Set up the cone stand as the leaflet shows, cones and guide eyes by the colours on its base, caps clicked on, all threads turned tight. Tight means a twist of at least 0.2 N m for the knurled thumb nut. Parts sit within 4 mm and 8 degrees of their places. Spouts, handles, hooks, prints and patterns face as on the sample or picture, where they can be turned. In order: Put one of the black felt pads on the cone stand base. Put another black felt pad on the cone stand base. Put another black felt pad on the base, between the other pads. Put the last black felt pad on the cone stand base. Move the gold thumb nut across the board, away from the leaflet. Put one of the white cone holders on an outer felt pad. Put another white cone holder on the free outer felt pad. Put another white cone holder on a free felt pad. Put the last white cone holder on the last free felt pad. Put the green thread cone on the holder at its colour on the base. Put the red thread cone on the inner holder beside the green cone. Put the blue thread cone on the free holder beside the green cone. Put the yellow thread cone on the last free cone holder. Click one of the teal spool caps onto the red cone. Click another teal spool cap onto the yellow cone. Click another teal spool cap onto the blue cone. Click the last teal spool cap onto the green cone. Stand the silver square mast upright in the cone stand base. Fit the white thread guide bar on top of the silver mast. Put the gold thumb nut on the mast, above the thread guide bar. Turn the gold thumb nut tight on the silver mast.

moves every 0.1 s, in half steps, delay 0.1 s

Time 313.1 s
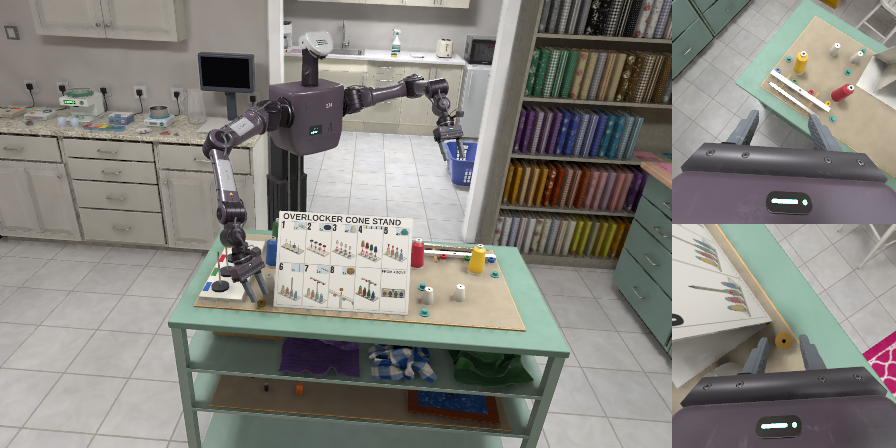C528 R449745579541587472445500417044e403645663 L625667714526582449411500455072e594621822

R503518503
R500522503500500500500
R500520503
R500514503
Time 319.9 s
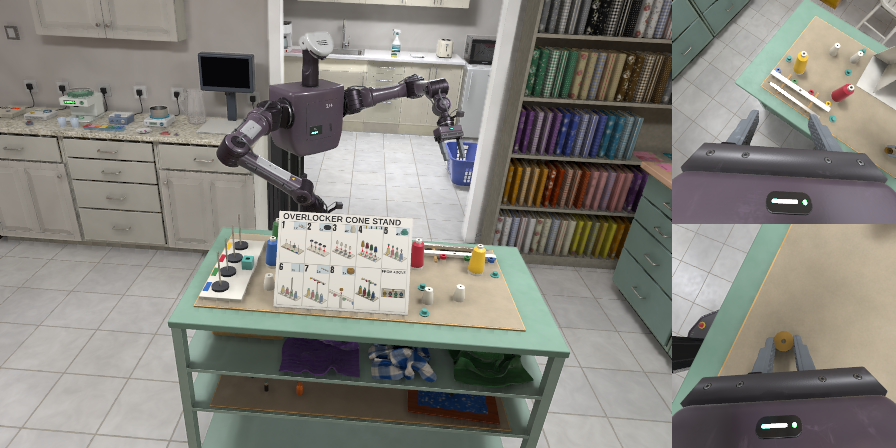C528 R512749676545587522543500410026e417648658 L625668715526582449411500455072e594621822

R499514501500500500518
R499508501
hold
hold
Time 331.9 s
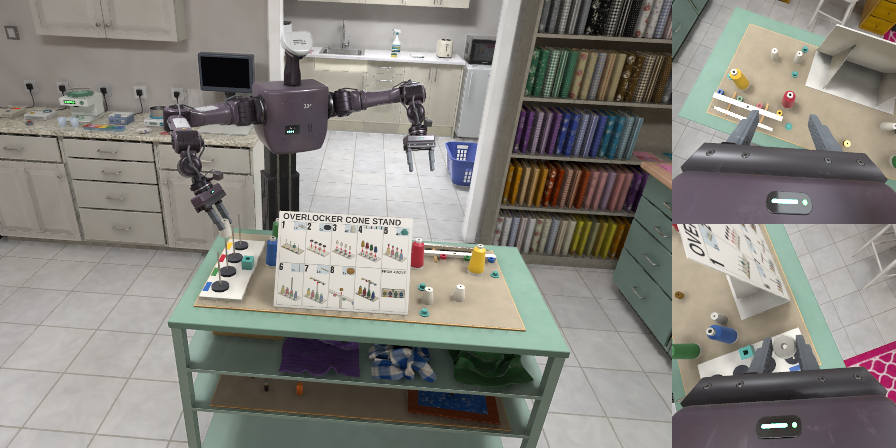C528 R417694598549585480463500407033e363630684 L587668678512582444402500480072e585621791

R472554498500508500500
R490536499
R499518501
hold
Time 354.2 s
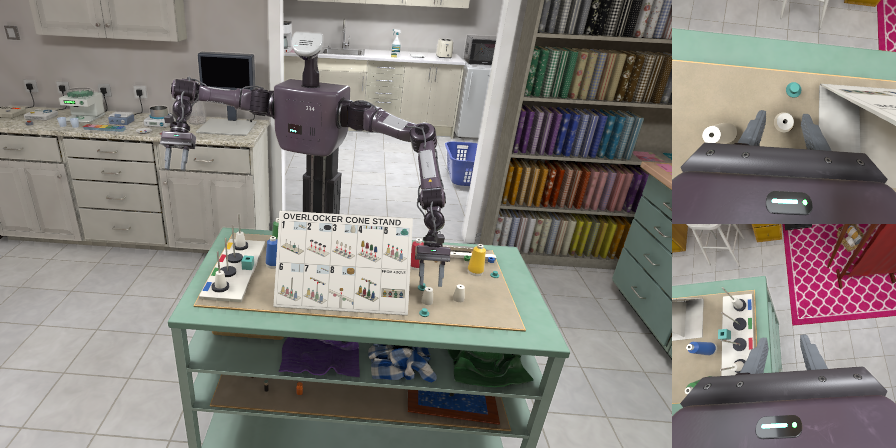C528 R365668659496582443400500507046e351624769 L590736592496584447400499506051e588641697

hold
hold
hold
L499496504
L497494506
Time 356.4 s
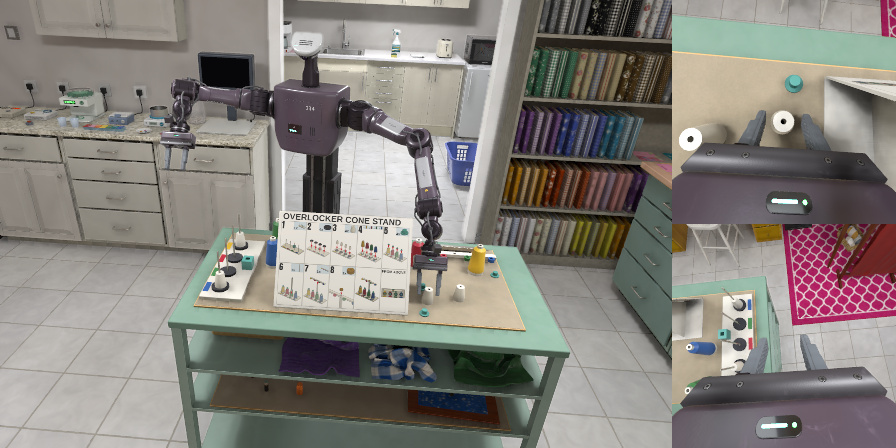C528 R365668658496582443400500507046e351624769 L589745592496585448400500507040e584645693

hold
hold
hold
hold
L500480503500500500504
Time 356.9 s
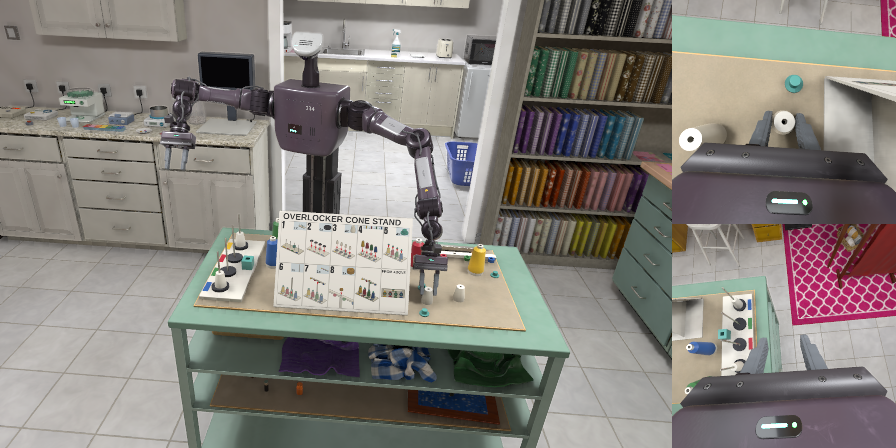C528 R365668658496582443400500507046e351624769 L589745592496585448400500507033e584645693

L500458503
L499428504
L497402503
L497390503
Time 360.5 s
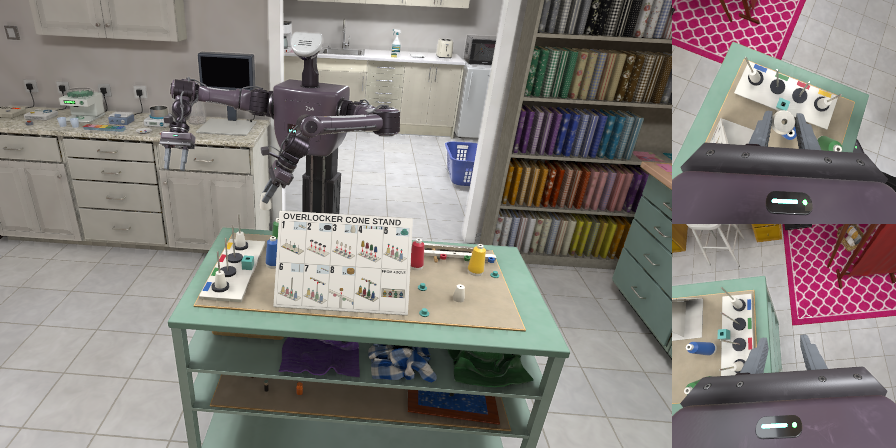C528 R364668659496582443400500507046e351624769 L441684635448585491482500598033e546621672

L403538535500526500500
L406540535499526501500
L413542533499524501500
L436548524499518501500
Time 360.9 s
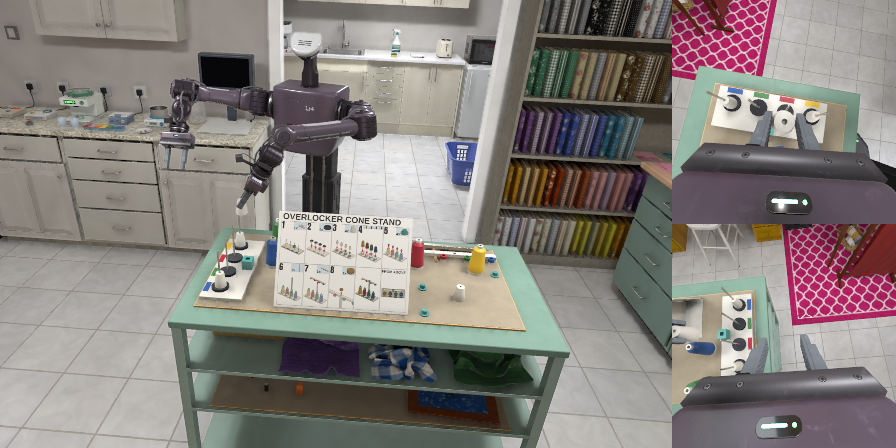C528 R364668659496582443400500507046e351624769 L419694642448585501502500600033e525625670

L464554515501510501500
L489540506501504501500
L501520501
L504506501
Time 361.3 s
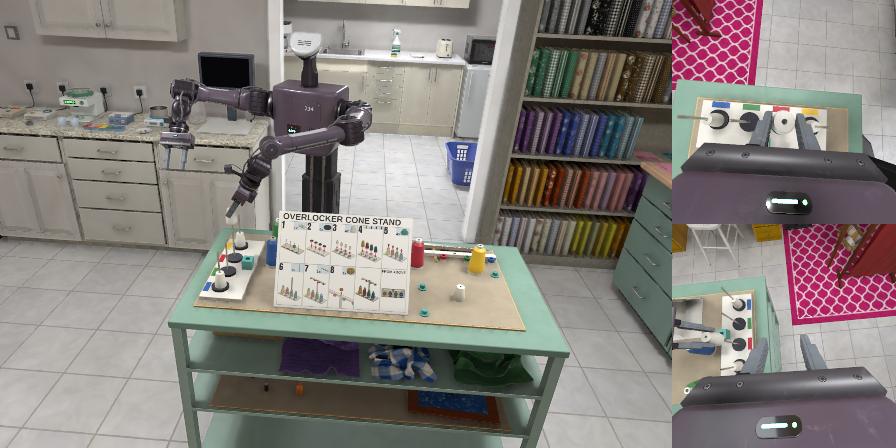C528 R364668659496582443400500507046e351624769 L414703644447585504507499600033e520629670

hold
hold
hold
hold
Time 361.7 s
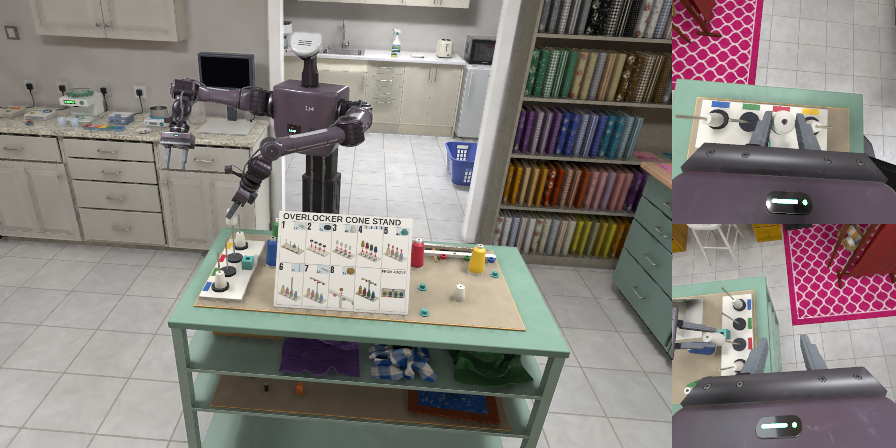C528 R364668659496582443400500507046e351624769 L414703644448585504507499600033e519630670

hold
L507498501
L507498501
L507498501
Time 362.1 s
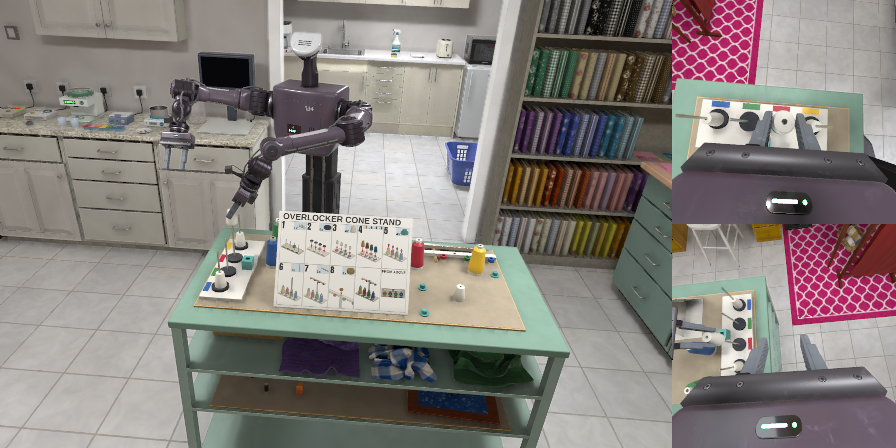C528 R364668659496582443400500507046e351624769 L414703644447585504507499600033e520630670

hold
hold
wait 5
L503500503499500501500
L501504501
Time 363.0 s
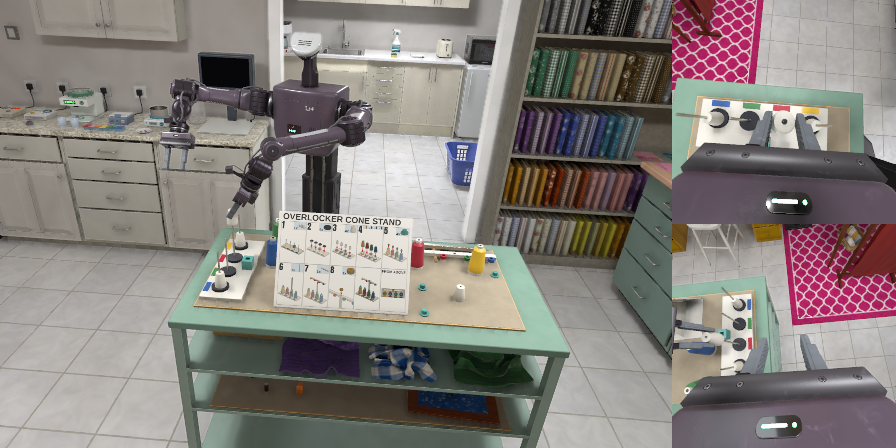C528 R364668659496582443400500507046e351624769 L414703644447585504507500600033e520630670

L501510501499500501500
L501516501
L503522503
L503532503
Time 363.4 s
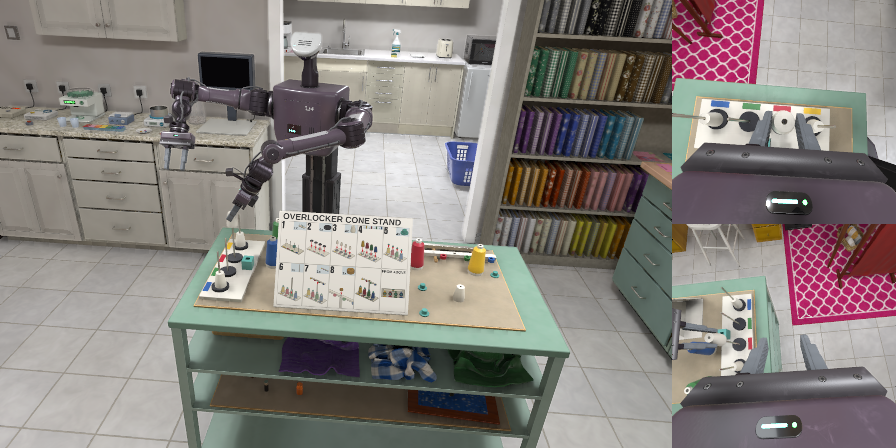C528 R364668659496582443400500507046e351624769 L414707644447585503507500600033e520632670

L501546501
L501562501
L501572501
L503576503
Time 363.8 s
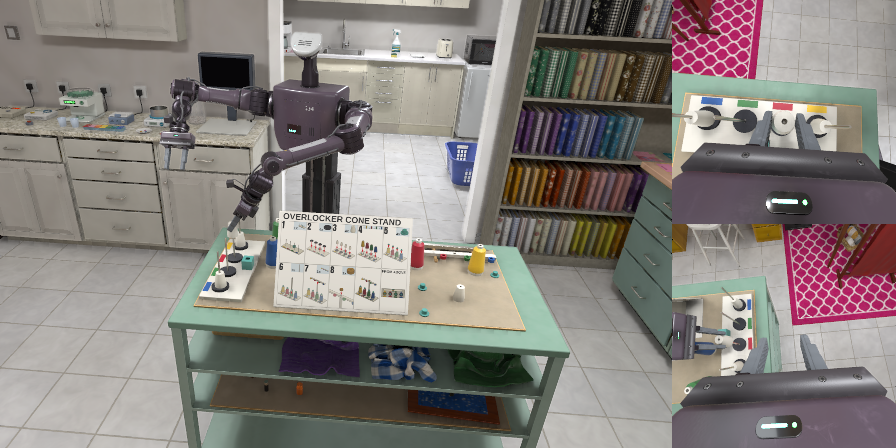C528 R364668659496582443400500507046e351624769 L414722644447585504507500600033e518639670

L503574503
L501568501
L501558501
L503540503
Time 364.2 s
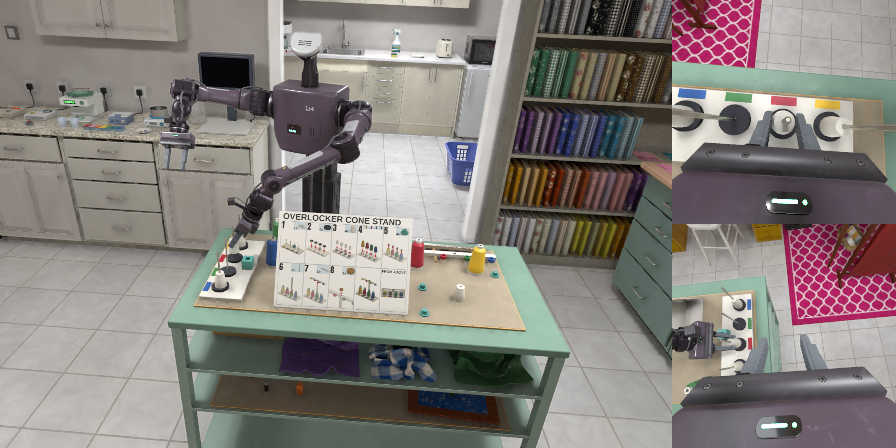C528 R364668659496582443400500507046e351624769 L414737644447585504507500600033e515647672

L503522503499500499514
L501510501
hold
hold
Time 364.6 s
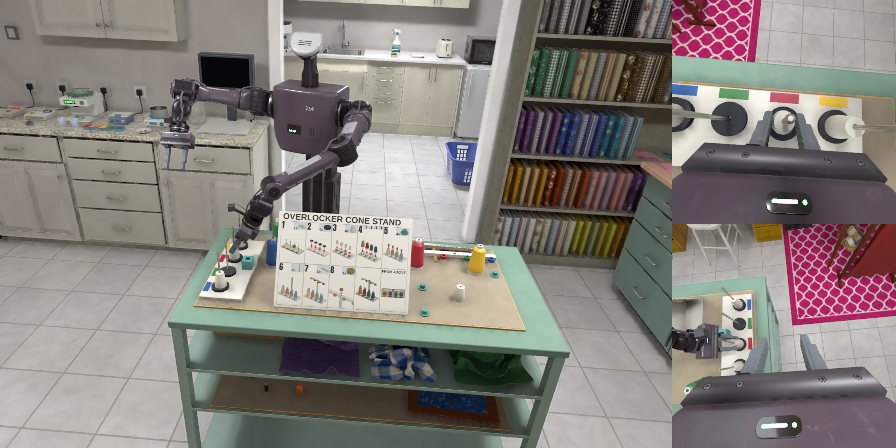C528 R364668659496582443400500507046e351624769 L414739644447585503507501600033e513649672

hold
hold
hold
hold
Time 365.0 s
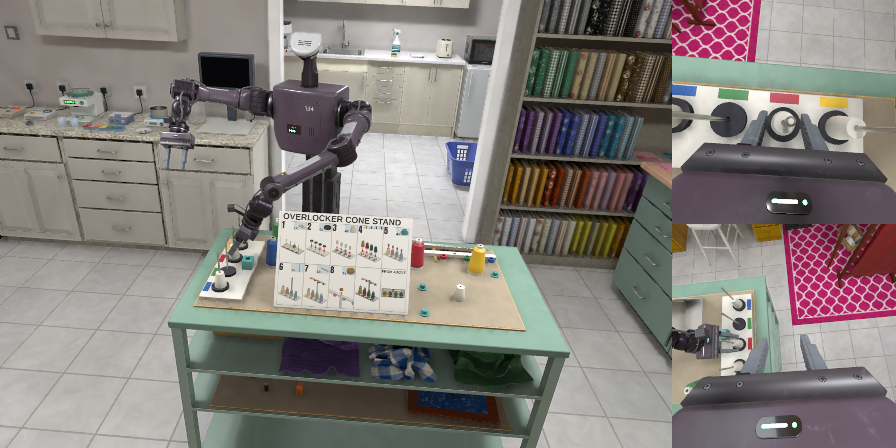C528 R364668659496582443400500507046e351624769 L414739644447585503507501600047e513649672

L504496501
hold
L504488501
L503472503
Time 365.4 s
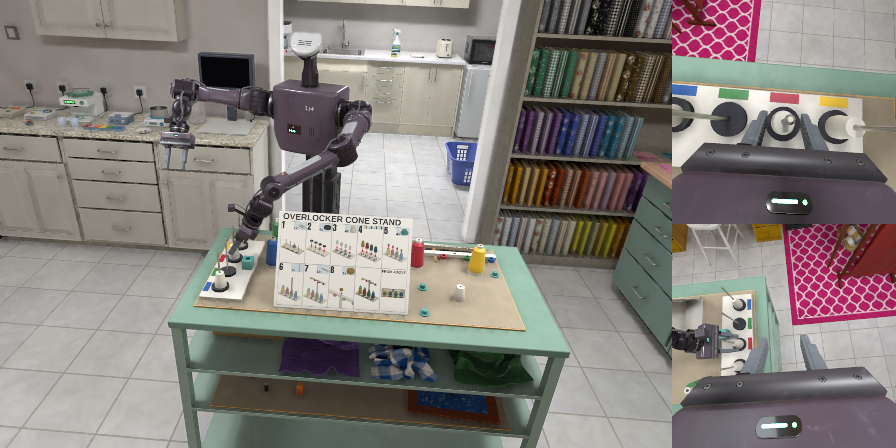C528 R364668659496582443400500507046e351624769 L414738644447585503507501600047e514648672

L503444503
L504416501e510450493
L508398500501498501500
L517394500501496501500
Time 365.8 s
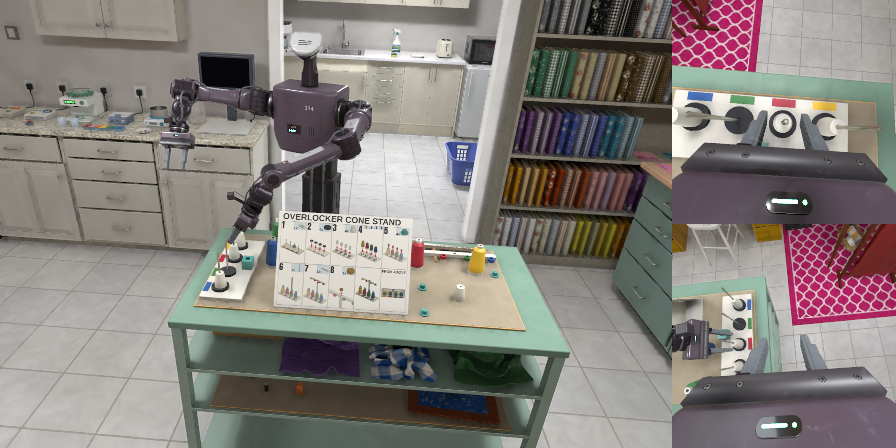C528 R364668659496582443400500507046e351623770 L414722644447585503506500600047e518638670

L537402493501488501500
L563418486503478500500
L584432481504470501504
L593436478506468503500
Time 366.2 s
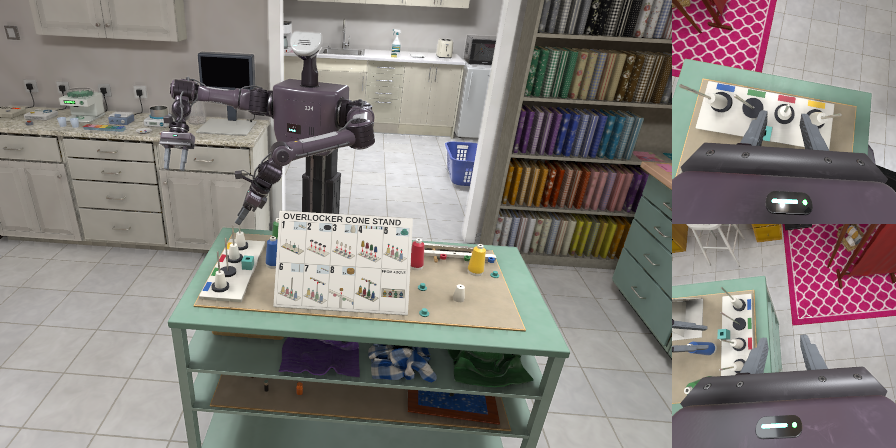C528 R364668659496582443400500507046e351623769 L427703641446584496491499600047e534630669

L596438478507468501500
L594440479506468500500
L591442479506468500500
L593444478506466500500
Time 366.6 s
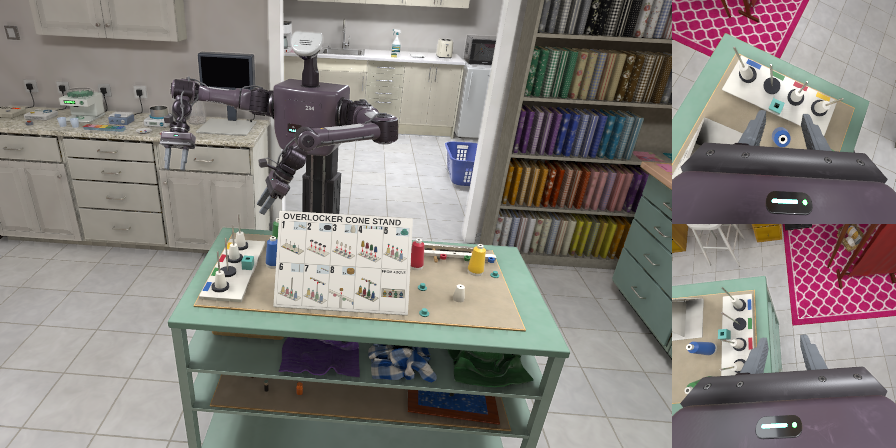C528 R364668659496582443400500507046e351623770 L447690636448584486466494594051e553626673

L600452476506466500500
L604460475504464498500e566486532
L607472475504462498500e562492534
L610480475504462498500e562500537
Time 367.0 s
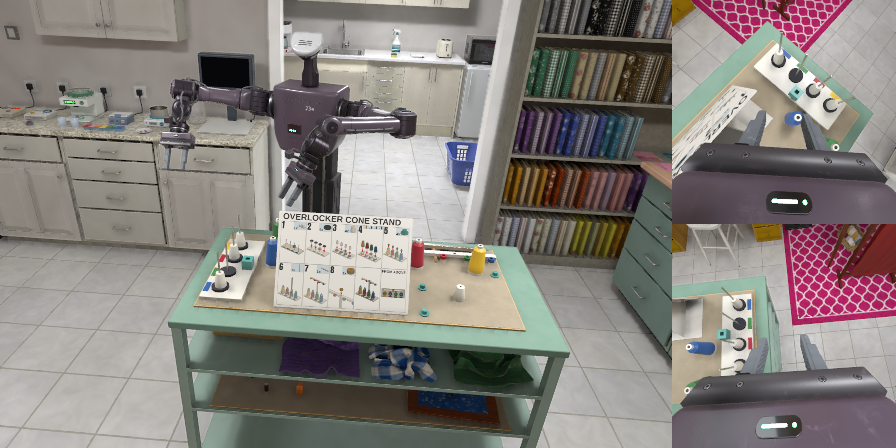C528 R364668659496582443400500507046e351624769 L473680629454585474438491578051e569624681

L610486475504462498500
L610490475504462498500
L608492473503462500500
L610494475501462499500
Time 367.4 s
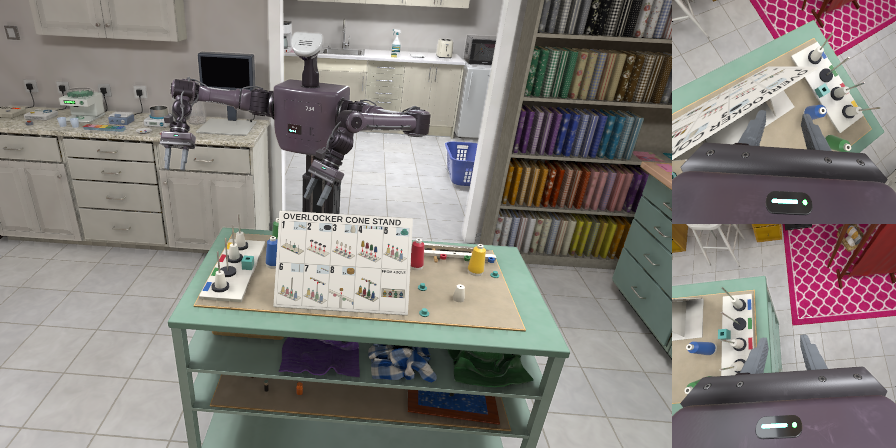C528 R364668659496582443400500507046e351624769 L497678623464586464418489557051e582625690

L611494476501462496500
L611494476500462497500
L610496475500462497500
L610498475500462497500
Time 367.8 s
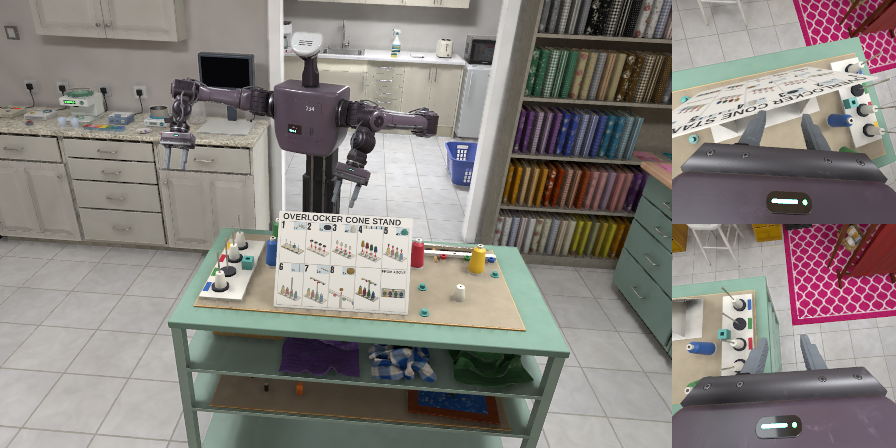C528 R365668659496582443400500507046e351624769 L519678618475587456406490534051e589628699

L611500476500462497500e518500525
L610500477498462496500
L610498477497460494500
L611500479497460494500
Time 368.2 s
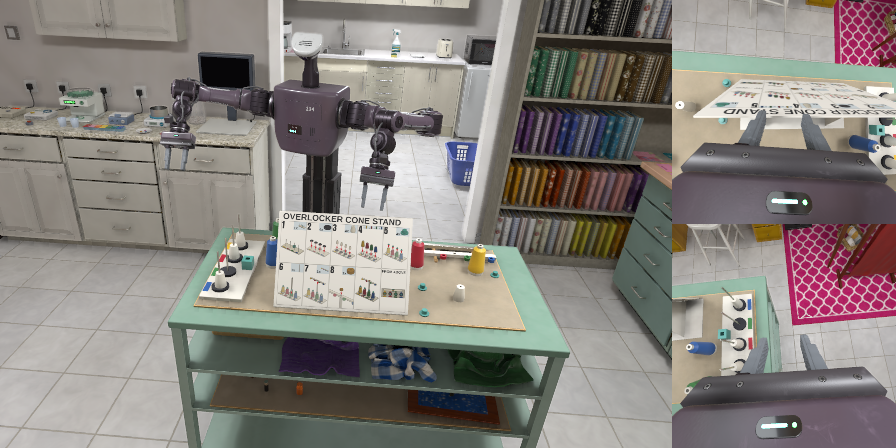C528 R365668659496582443400500507046e351624769 L544678613492587451400493505051e594629705

L613502477496462496500
L613504477494462494500
L611508479496462493500
L608514479493462493500
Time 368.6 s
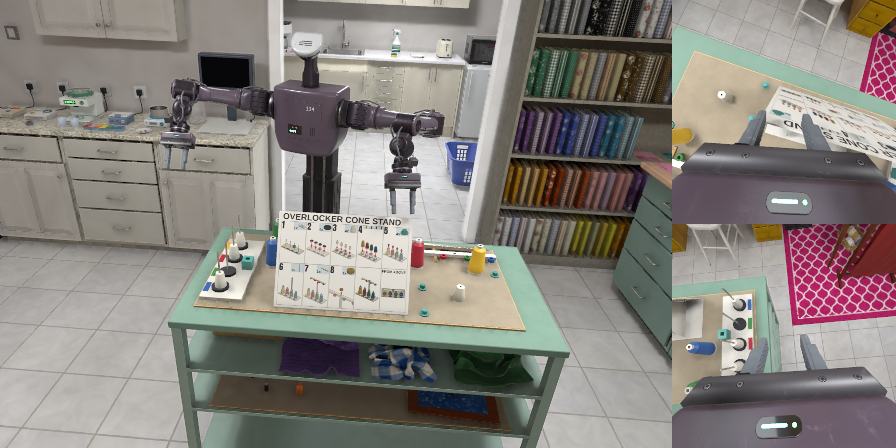C528 R365668659496582443400500507046e351624769 L569679608510585448403496476051e596631708

L606526479493464493500
L603538479493466493500
L599548481491468492500
L596556483491468492500
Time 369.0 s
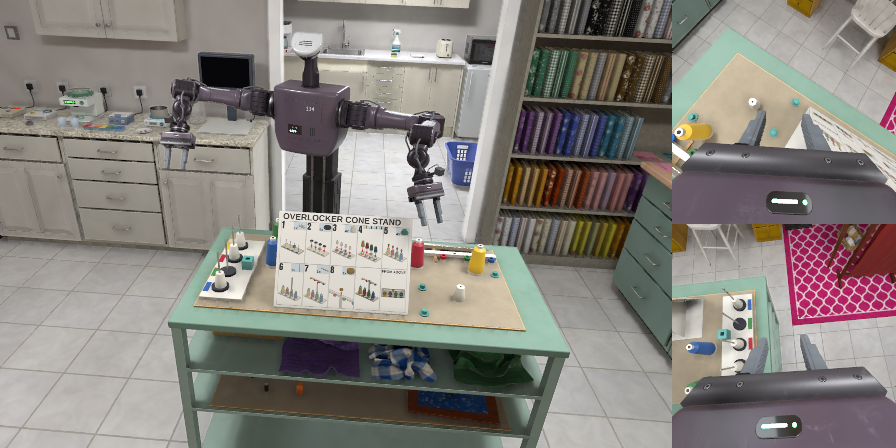C528 R365668658496582443400500507046e351624769 L595689602530581449414499448051e597633709

L589564485490470493500
L577572485490474493500
L569580488493478493500e482502472
L558588489494480494500
